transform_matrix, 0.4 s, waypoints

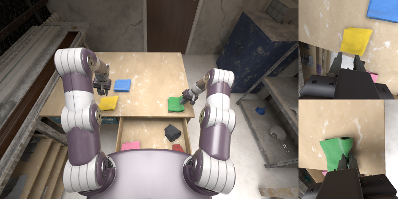R 540 -245 857, 3 36 -93, -10 -93 -36, 10. L 530 301 990, 6 26 -96, 1 -96 -26, 35. Base. Head 0 55. Camera 17 0 1650, 57 0 -82, 0 -100 0
right matrix: 0.995 -0.098 0.032 0.540 -0.103 -0.929 0.355 -0.245 -0.005 -0.357 -0.934 0.857; gripper: 0.010
left matrix: 0.998 0.007 0.059 0.530 -0.009 -0.965 0.263 0.301 0.059 -0.263 -0.963 0.990; gripper: 0.035
base: 0.000 0.000 0.000
head: -0.001 0.961

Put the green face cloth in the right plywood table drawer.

right matrix: 0.998 -0.048 0.026 0.521 -0.055 -0.857 0.512 -0.212 -0.003 -0.513 -0.858 0.953; gripper: 0.005
left matrix: 0.998 0.007 0.060 0.530 -0.009 -0.965 0.263 0.301 0.060 -0.263 -0.963 0.990
head: -0.003 0.961
